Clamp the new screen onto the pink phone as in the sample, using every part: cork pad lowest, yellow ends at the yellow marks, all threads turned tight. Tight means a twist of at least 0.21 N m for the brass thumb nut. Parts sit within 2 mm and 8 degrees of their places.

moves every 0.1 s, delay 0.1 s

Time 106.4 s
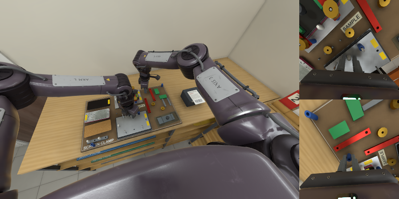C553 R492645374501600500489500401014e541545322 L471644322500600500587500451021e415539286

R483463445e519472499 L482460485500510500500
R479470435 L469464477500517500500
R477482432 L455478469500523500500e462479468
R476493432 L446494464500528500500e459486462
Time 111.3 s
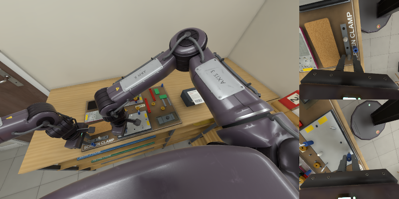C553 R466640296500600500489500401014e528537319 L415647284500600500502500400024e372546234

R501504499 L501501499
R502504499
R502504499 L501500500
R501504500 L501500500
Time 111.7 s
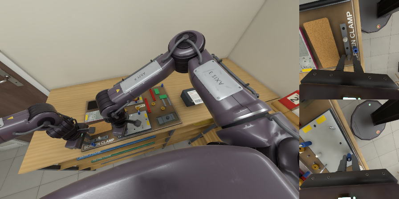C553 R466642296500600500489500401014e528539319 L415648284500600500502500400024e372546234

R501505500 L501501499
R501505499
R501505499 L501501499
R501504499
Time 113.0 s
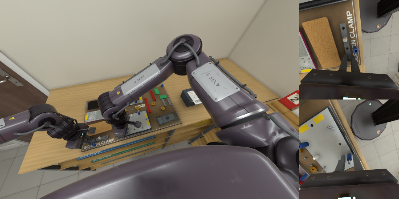C553 R466645296500600500489500401024e527541319 L415649284500600500502500400011e372546234

R501499499
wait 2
R501494499
R501488499e500490498
R502478500 L502495499
R503472501 L502487500
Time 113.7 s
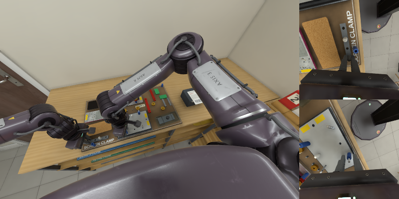C553 R466641296500600500489500401024e528536318 L415648284500600500502500400011e372546234

R507477508 L505473501
R513488517500500500503 L511463501e501486501
R521495533 L526463506e506482519
R530499546 L542470512e513479539
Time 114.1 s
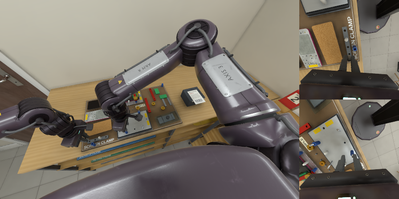C553 R470633302500600500489500401024e537532321 L418635285500600501502501400011e373541236

R536500555 L557482516499500500500e523476556
R538500558 L566493518e534481565
R537500558 L569498518e542490565
R537499558 L569499518e546497559
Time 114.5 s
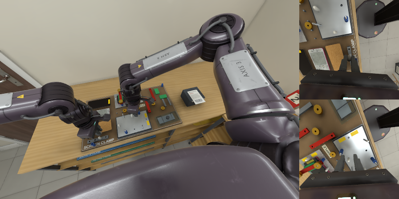C553 R485633326500600499489499401027e553530321 L443629292499600499502499400011e387532263

R537499558 L566499517e551495551
R537501558 L561501515e553490541
R536504558e509510502 L546508511e543498529
R537507558e504517504 L530516507e529509519
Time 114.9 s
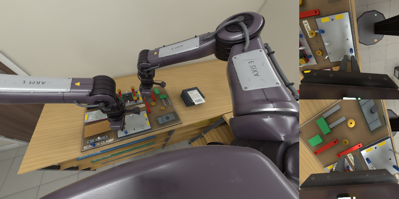C553 R501634353500600499489499401027e560531321 L471629300499600500502500400011e409530281

R536511558e498524505 L514526503e516517513
R535512557e489527506 L503531501e509520509
R531512551e481528505 L499524499e503515505
R528512545 L499513498
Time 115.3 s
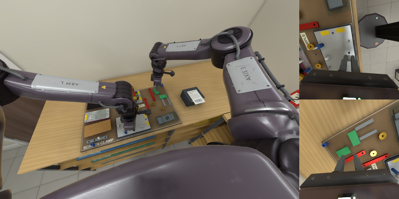C553 R519640382500600499489499401027e558542323 L477642301500600500502500400011e414537285

R522510535 L499505498
R514507524e464530499
R507503512e472524498
R502501502e484514498
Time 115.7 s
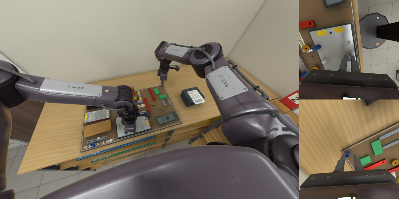C553 R527643394500600499489499401027e546552323 L477643301500600500502500400011e414538286

L500500499
hold
R500499497
hold
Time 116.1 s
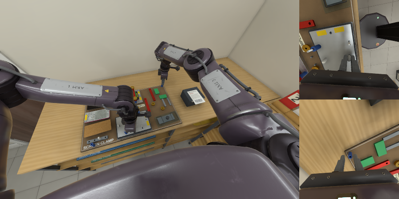C553 R527643395500600500489500401027e545553323 L477643301500600500502500400011e414538286

hold
hold
hold
R500499495 L499499498
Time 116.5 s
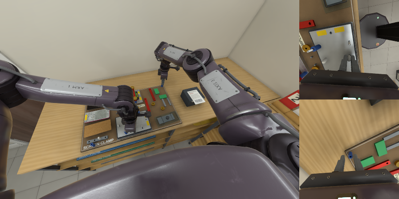C553 R527644395500600500489500401027e544553323 L477643301500600500502500400011e415538286

R500498494
R500498493
hold
hold
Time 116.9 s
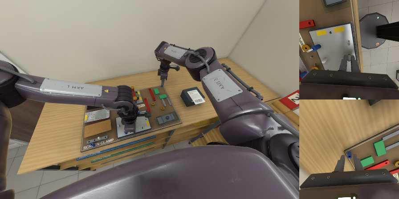C553 R526644394500600500489500401027e547552323 L477643301500600500502500400011e414538286

hold
hold
R500501496 L499500499
R499502496 L500502499
R499503496 L500503498
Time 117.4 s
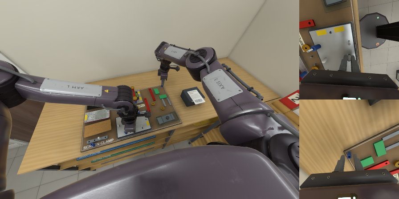C553 R526644394500600500489500401027e546552323 L477644301500600500502500400011e414538286

R500503497 L500503498
R501503497 L500504499
R500502496 L499504499
R500502496 L499505499
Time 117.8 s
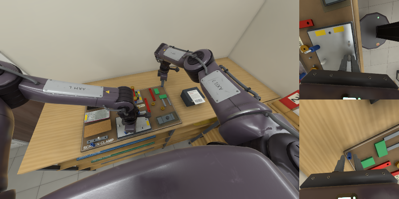C553 R526646394500600500489500401027e545554323 L477645301500600500502500400011e415539286

R500502497 L499505498
R500502497 L499506498
R500503496 L499507498
R500503496 L499507499
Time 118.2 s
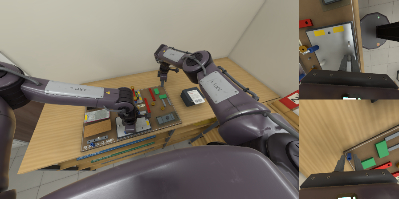C553 R526648394500600500489500401027e545555323 L477647301500600500502500400011e415540286

R500502497 L499507499
L499505499
L499503499
L499501499
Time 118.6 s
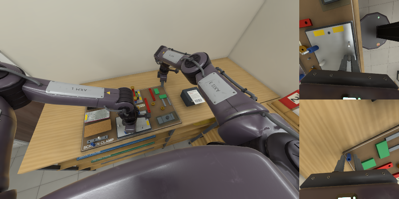C553 R526648394500600500489500401027e544556323 L477647302500600500502500400011e415541287

R501499497500501500473 L499500499500499500510
hold
L499500499501500500500
R500498496
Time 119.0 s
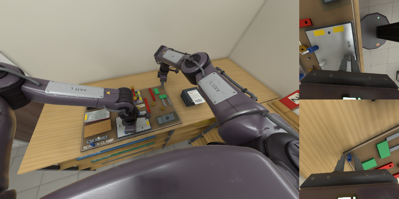C553 R526649394500600500488500401027e544556323 L477647301500600500502500400013e414541286

hold
L500500498
hold
hold
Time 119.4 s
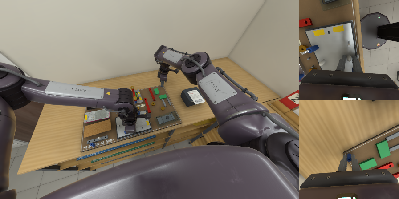C553 R526648394500600500488500401013e544556323 L477647301500600501502501400021e415541286

L500498499
L500495499
R500498495 L499489499
R500495493 L497477498
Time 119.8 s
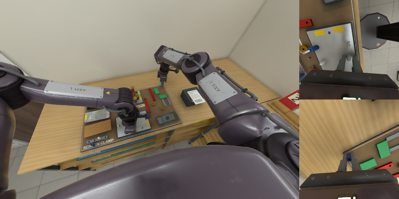C553 R526648394500600500488500401013e544555323 L477645301500600501502501400021e414539286

R498493488 L493467496500500500503e489479491
R493490476 L481467493e479476484
R487486464 L469474490
R483482454 L458487487
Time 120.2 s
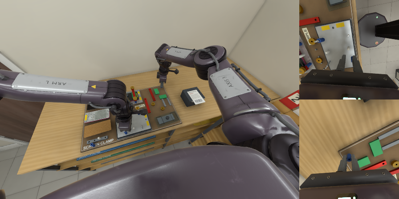C553 R523644385500600500488500401013e558548323 L469632299500600501502501400021e405530279

R479482448 L450500485
R476482443 L444510484
R474481438e515484496 L439517483e460508457
R474482434e507479496 L443520483e465509457
